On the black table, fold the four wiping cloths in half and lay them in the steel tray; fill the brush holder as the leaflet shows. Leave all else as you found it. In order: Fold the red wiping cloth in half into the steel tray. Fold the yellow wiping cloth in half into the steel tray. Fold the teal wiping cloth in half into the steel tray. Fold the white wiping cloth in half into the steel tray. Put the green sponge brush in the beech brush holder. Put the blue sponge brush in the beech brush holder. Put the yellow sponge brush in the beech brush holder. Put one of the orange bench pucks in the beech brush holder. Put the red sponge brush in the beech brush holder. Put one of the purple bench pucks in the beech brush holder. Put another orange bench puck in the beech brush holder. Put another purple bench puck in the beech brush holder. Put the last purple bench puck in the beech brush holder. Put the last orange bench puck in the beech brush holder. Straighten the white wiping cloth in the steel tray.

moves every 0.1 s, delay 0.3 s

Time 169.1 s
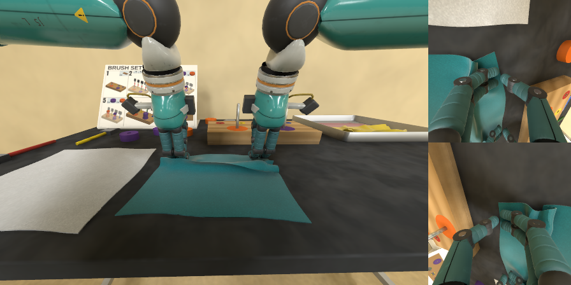C520 R528536326502592539496539408002t500490645i512509646m488509647e600479289 L482535325501592539504461592002t500510645i512491646m488491647e408477294 E500520

R500502505 L500501507
R500502507 L500502508
R501503507 L501502509
R501503508 L501501509
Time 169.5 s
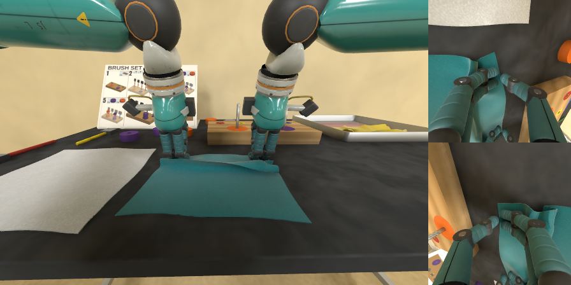C520 R528537327502592539496539408002t500490645i512509646m488509646e600480289 L482535326502592539505461592002t500510645i512491646m488491647e409478294 E500520

R501502508i500501501 L501501509
R501502508 L501502510
R500502508m500501501 L500502510
R500502508 L500501509
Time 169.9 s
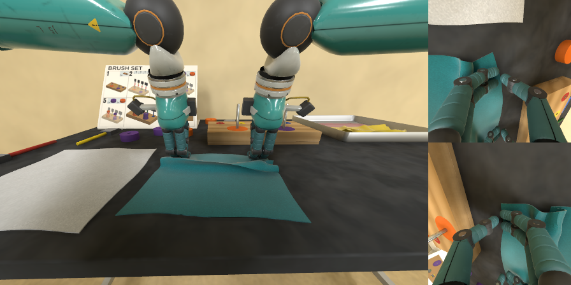C520 R528537329502592539496539408002t500490645i512509646m488509646e600480290 L482535329502592539505461592002t500510645i512491646m488491646e409478294 E500520

R501502509i500501501 L500502510
R501502509 L500502510
R501502508 L500502510
R501502508 L500502510i500499501m500499501
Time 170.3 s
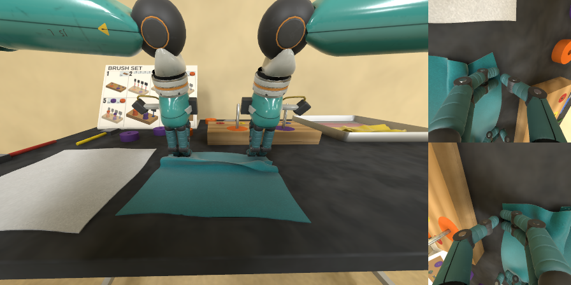C520 R528537332502592539496539408002t500490645i512509646m488509647e599480290 L483535333502592539504461592002t500510645i512491646m488491646e410478295 E500520

R501502508 L500502510
R501502508 L500502510
R501502508 L500502510
R501502508 L500502510
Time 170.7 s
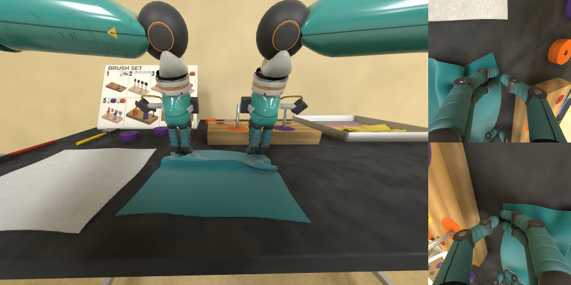C520 R529537335502592539496539408003t500490645i512509647m488510647e598479290 L483535337502592539505461592002t500510645i512491647m488491646e411478295 E500520

R501502508 L501502510
R501502508 L501502510
R501502508 L500502509
L500502506
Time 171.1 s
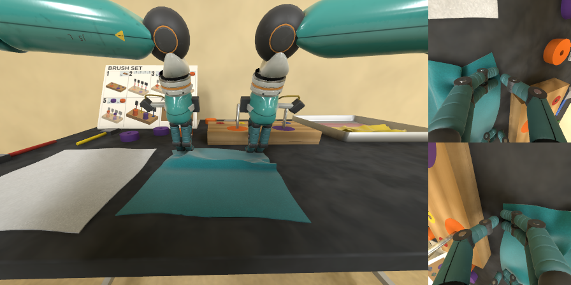C520 R529537337502592539496539408003t500490645i512509647m488510647e598479291 L483535340502592539505461592003t500510645i512490647m488490647e412478296 E500520

R500502503 L500502503
Li500500499
hold
R500501502m500499500 L499501501m500501500
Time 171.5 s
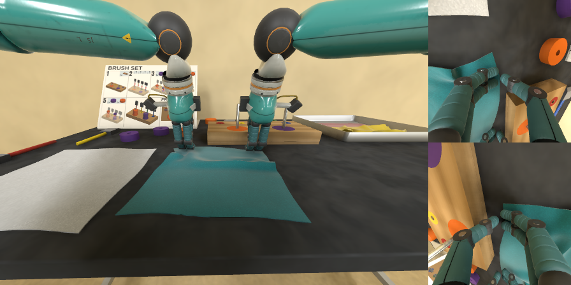C520 R529537339502592539496539408003t500490645i512509647m488510647e597479291 L483535343502592539504461592003t500510645i512490647m488490647e413478296 E500520

R500496502 L499496501
R500490500t500496500i500504500m500504500 L500491500t500505501i500495501m500495500
R500485496499499500500t500487500i500513500m500513500 L500485496499500500500t500513501i500487501m500487500
R500483491497500500500t500482500i500518500m500518500 L500483491497500501500t500519500i500482500m500481499
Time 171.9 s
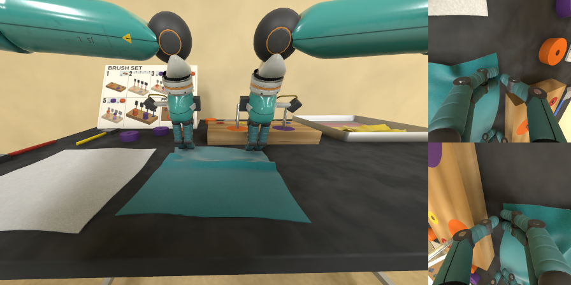C520 R529537340502592538496539408003t500490645i512510647m488509647e597479291 L483535343502592539504461592003t500510645i512490646m488491647e413478296 E500520

R499488484493500501500t500485500i500515500m500515500 L500487485493500501500i500485500m500485500
R499494479490500501500 L500495480491499500500
R499498476489500500500 L500498477490499500500
R499498474489500500500 L500499475489500501500t500501500
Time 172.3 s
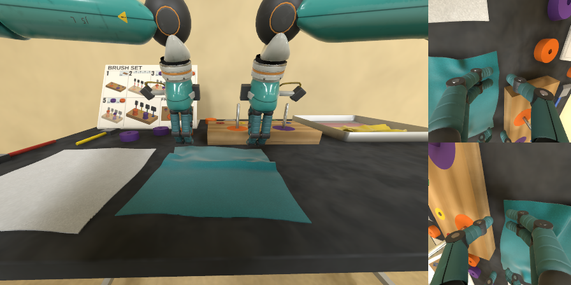C520 R529530337501593536496536407028t500477646i512522647m488521647e598476291 L483529340501593536505464593029t500524646i512478647m488478646e413475296 E500520

R498499474488500500500 L500500474488500501500
R499500474488500500500 L500500474488500500500
R499500474488500500500 L500500474489500500500
R499500475489500500500 L499500475489499501500
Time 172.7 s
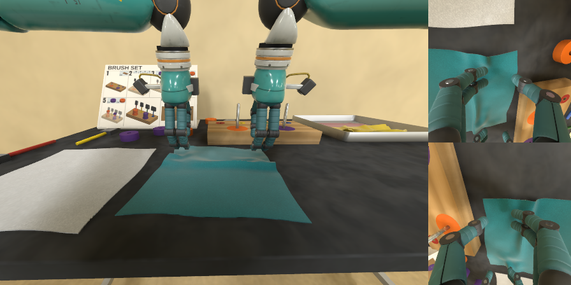C520 R528529326500598520496520402039t500471646i512528647m488527647e598475291 L483528330500598521505479598041t500530645i512472647m488472647e413474296 E500520

R499500479491500500500 L500500480491499501500
R499500485493500500500 L500500486493500500500
R499500492 L500500493
hold
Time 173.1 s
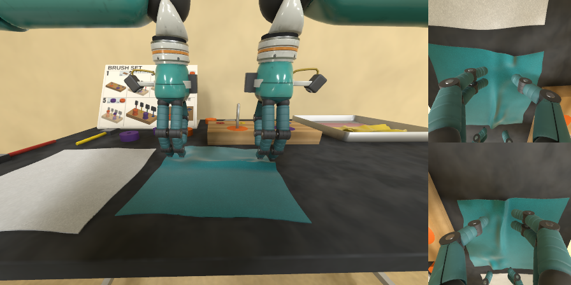C520 R527529313500600502496502400040t500471646i512528647m488527647e598476291 L483528317499600503504497600041t500530645i512472647m488472647e413475296 E500520

hold
hold
R500502501t500496500i500504500m500504500 L500503500t500507500i500493500m500492500
R500505500499500500500 L500506499
R500509500 L499509499499500500500
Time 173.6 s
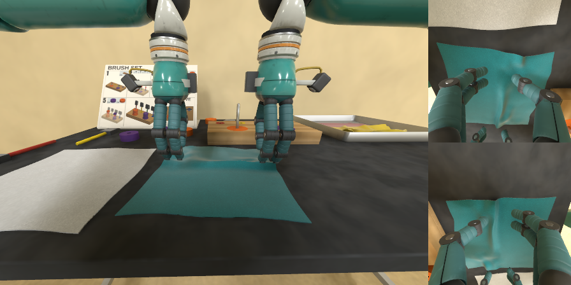C520 R527529311500600499496499400040t500471646i512528647m488527647e598476291 L483528315500600500504500600041t500530645i512472647m488472647e412475296 E500520

R500511500 L499510499
R500512500 L499511500i500498500
R499511499 L499510499
R499508500499500500500 L499509499
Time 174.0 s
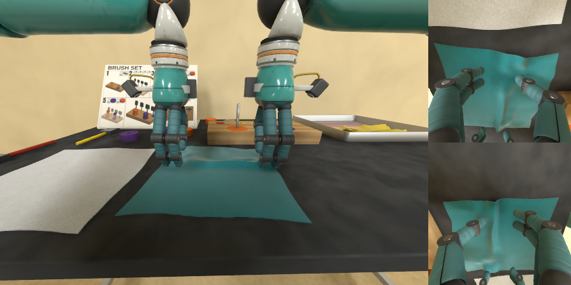C520 R527532311500600498496498400047t500468646i512531647m488531647e598477291 L483530315500600499504501600054t500536645i512466647m488465647e412476296 E500520

R499506500 L499506500
L500503500
L500501500
hold
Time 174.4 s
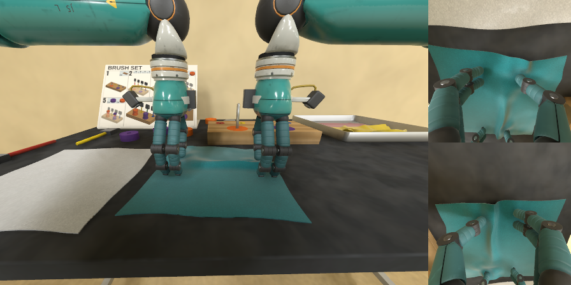C520 R527536311500600497496497400047t500468646i512532647m488531647e598480290 L482535315500600499504501600055t500536645i512464647m488465647e412478295 E500520

hold
R500501500 L500501500499500500500
R500503500 L500502500
R500504500 L500504500
R500504500 L500504500
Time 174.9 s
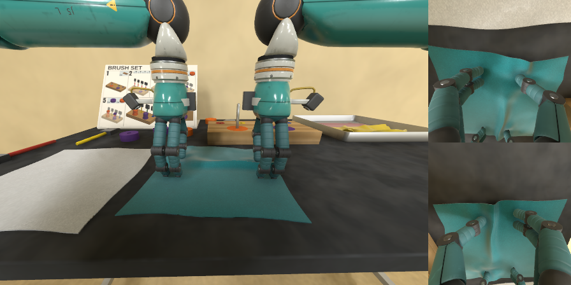C520 R527536311500600497496497400047t500468646i512532647m488531647e597480290 L482535315500600499504501600055t500536645i512464647m488465647e412479295 E500520

R500504500 L500505500
Rt500499500
R500504500
L500504500
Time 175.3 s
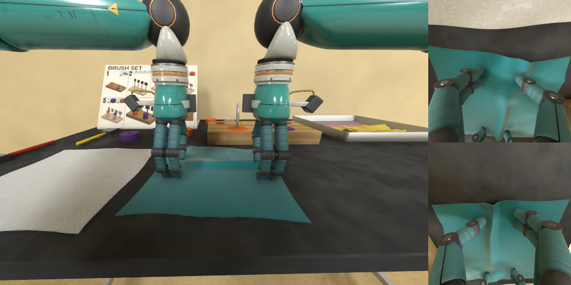C520 R527537311500600497496497400047t500468645i512532647m488531647e598481290 L482536315500600499504501600055t500536645i512464647m488464647e412479295 E500520

Lt500501501
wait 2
Rt500499501 L500504500500500500500
R500504500500500500500
Rt500504501i500495500m500495500 L500503500500500500500t500495500i500505500m500505500
R500503500t500505500
Rm500495500 L500504500
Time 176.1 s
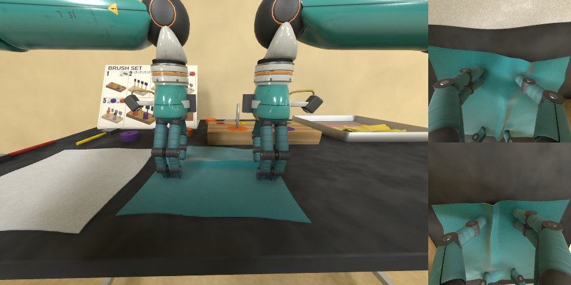C520 R527537311500600497496497400047t500468645i512532647m488531647e598481291 L482536315500600499504501600055t500536646i512464647m488464646e412479295 E500520

Rt500506500i500494500m500495500 Lt500494500i500505500m500505500
Rt500501500m500495500 Li500505500
R500504499m500495500 Lt500499500i500505500
Ri500494500m500495500 L500503500i500505500m500505500
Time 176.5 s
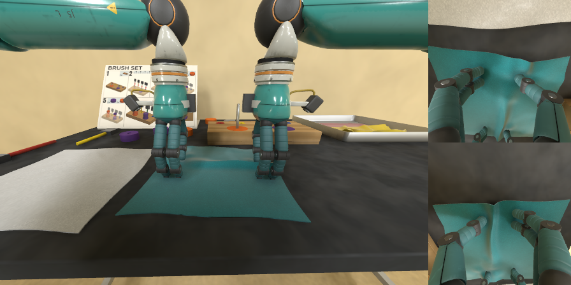C520 R527537311500600498496498400043t500469646i512530647m488527647e598481290 L482536315500600499504501600053t500535646i512466647m488465647e412479295 E500520

Rm500495500 Li500505500m500505500
Ri500494500m500495500 L500504500i500505500m500505500
Rt500501500i500498500m500495500 Li500505500m500505500
R501503500i500498499m500495500 Li500506500
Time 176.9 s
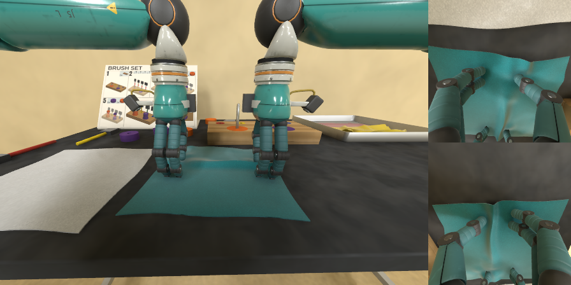C520 R527537311500600498496498400040t500468646i512528647m488522647e598481291 L482536315500600499504501600050t500534646i512468647m488467647e412479295 E500520

Rm500495500 Lm500505500
R500504501m500495500 Lm500506500
Rm500495500 Li500501500
Rm500494500 Lm500506499
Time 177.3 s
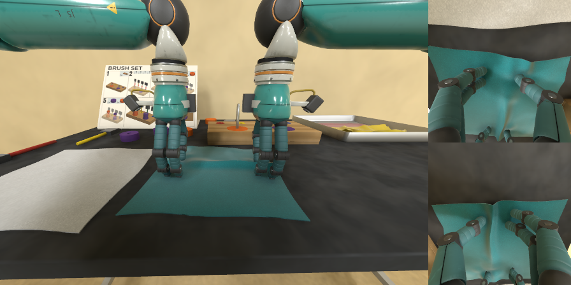C520 R527537311500600498496498400037t500467646i512527647m488516647e598481291 L482536315500600499504501600049t500535646i512470647m488468647e412479295 E500520

Rm500494500 L500503502
R501504500m500496499 Lt500497499i500503499m500503499
Rt500505499i500497500m500496498 L500504501t500493498i500507498m500503499
Rt500509498i500495499m500494497 Lt500490498i500510498m500504499
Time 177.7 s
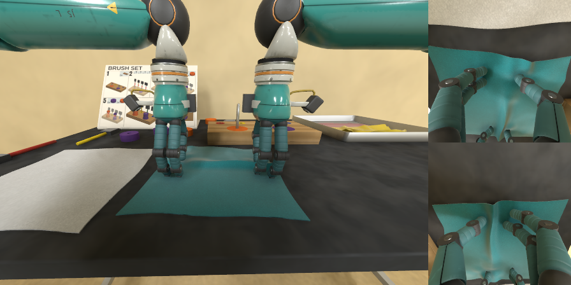C520 R527537311500600498496498400034t500468646i512525646m488512647e598481291 L482536315500600499504501600048t500535646i512470647m488470647e412479295 E500520

Rt500511497i500493498m500494497
Rt500510498m500495498 Lt500494499i500510499m500505499
Ri500496499m500496499 Lt500496500i500511499m500504500
R500503499t500506499i500497500 L499504502t500496500i500511499m500504500
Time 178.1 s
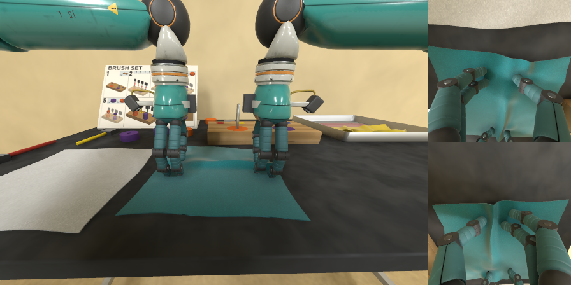C520 R527537311500600498496498400030t500469645i512524646m488508646e598481290 L482536315500600499504501600040t500530645i512470646m488475646e412480295 E500520

R500504499i500497500m500497500 Li500511499m500503500
Rt500505499 Lt500497499i500512498m500503499
Rt500505499i500498500m500498500 Lt500497499i500512498m500503499
R500505499t500506499i500498500m500498500 Li500512498
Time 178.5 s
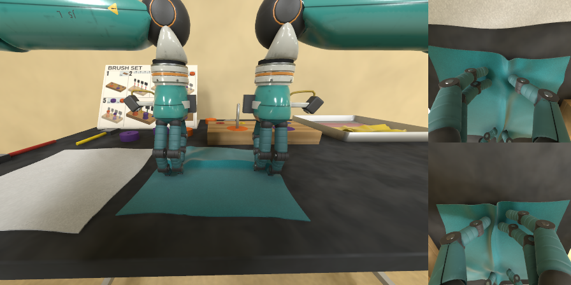C520 R527538311500600498496498400018t500476644i512518645m488503644e598481290 L482536314500600498504502600029t500523644i512473646m488480645e412480295 E500520

Ri500498500 L500503502t500498500m500502500
hold
R500504498i500497500m500499500 Lt500498500i500510499m500502500
L499504502i500509499m500502500
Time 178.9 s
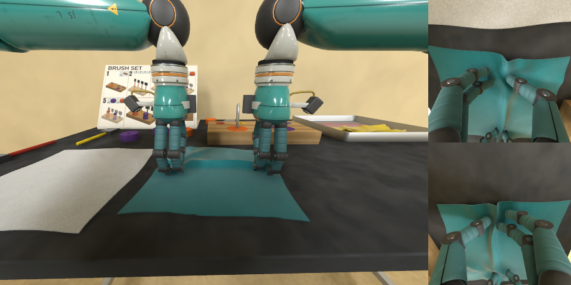C520 R527538311500600499496499400015t500477644i512517645m488501644e598481290 L482536314500600498504502600023t500520643i512476646m488483644e412480295 E500520

Rt500505500i500497500m500499500 Lt500498500m500502500
Ri500497500m500498500 Lt500498500i500510499m500502500
Rt500505499
Rt500506499i500497500m500498500 Lt500498499m500502500
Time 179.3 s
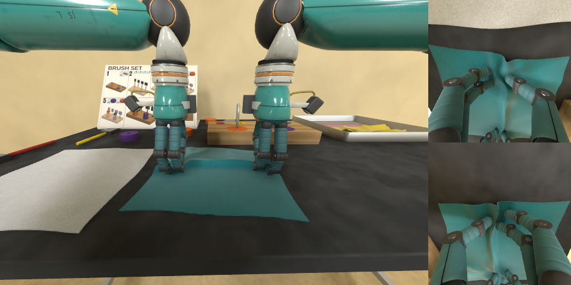C520 R527538311500600498496498400012t500479644i512516645m488500644e598481290 L482536314500600498504502600019t500518643i512479646m488485645e412480295 E500520

Ri500496499m500498499 L500504503i500511498m500502500
Rt500505499 Lt500498500
Rt500505499i500496499m500498499
Rm500498500 Lm500501500
L499504503t500498500i500511498m500501500
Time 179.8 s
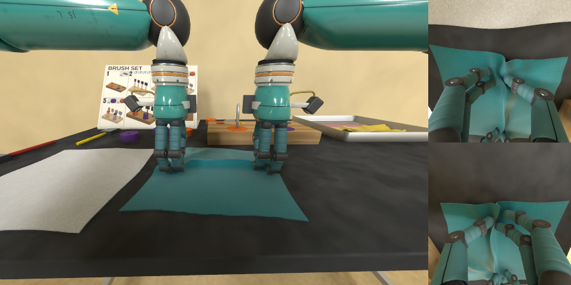C520 R527538311500600498496498400007t500481644i512514645m488498644e598481290 L482536314499600498504502600015t500516643i512480646m488487645e412480295 E500520

R500504499m500498500 Lm500502500
Ri500498500 Li500511498
Rt500504499m500498499 Lt500498499m500502500
Rt500505499
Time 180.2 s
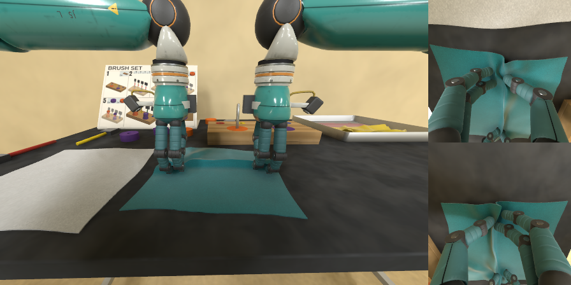C520 R527538311500600498496498400004t500483644i512511644m488497644e598481290 L482536314500600498504502600013t500515643i512481646m488488645e412480295 E500520

Rm500497499 Li500508499m500502500
hold
Rt500508498i500496499m500495498 Lt500495498i500511497m500505498
Rt500511496i500494498m500493496 L499503502t500492497i500513496m500507497
R500503499t500512496m500492496 Li500513496
Lt500494498
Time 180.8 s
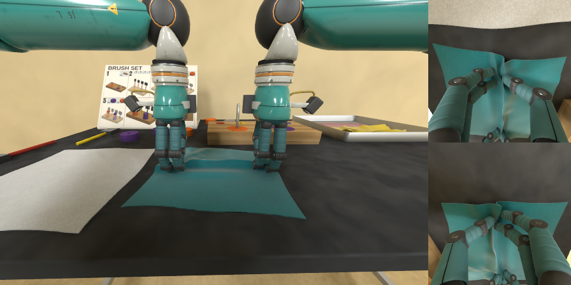C520 R527538311500600498496498400003t500483644i512509645m488497645e598481290 L482536314500600499504501600009t500513643i512485646m488490645e412480295 E500520

Rt500511496i500498499 Lt500495499i500508498m500503500
R500502498t500511496
Ri500498500 Lt500494498m500504499
R500503499 L500503501t500493498i500509497
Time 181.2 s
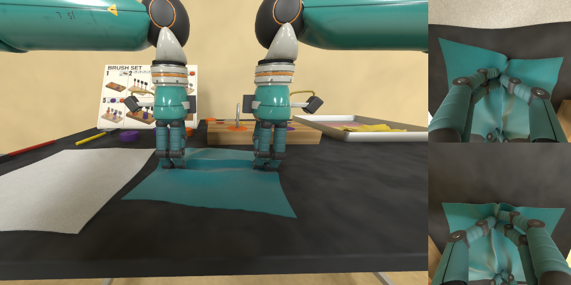C520 R527538311500600498496498400000t500485644i512504643m488497645e598481290 L482536315500600499504501600000t500509641i512492644m488495643e412480295 E500520

Lm500505499
Rt500511496
Lt500493497i500510496
Lt500492497m500506498
hold
Rt500517492i500495497m500487493 Lt500486493i500515494m500510495
Rt500520490i500492496m500485491 L499502500t500483490i500518492m500513493
R500502499t500521490i500492496m500484491 Lt500482490m500514493
L499502501i500518492
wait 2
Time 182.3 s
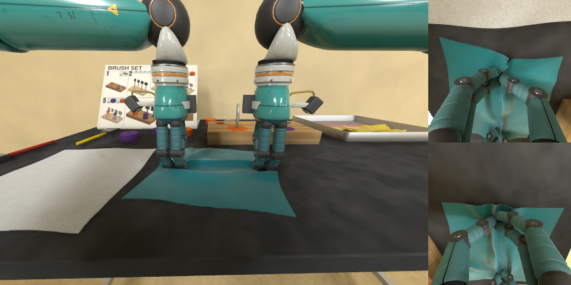C520 R527538311500600498496498400000t500486644i512501642m488497645e598481290 L482536315500600499504501600000t500508643i512493645m488496644e412480295 E500520

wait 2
R500500499 L499500501
R500498499 L499498501
R500495500 L499496501t500482490
R501493500i500493496 L499493501m500514493
R501491500 L499491500
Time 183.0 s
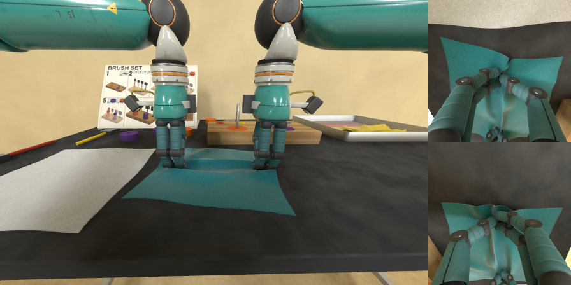C520 R527538311500600498496498400000t500487644i512500642m488497645e598481290 L482536315500600499504501600000t500508643i512495645m488496644e412479295 E500520

R501489500 L500489500t500481490
R501487500 L500487500
R501485500 L499485500
R500483500 L499483500i500513493m500514493
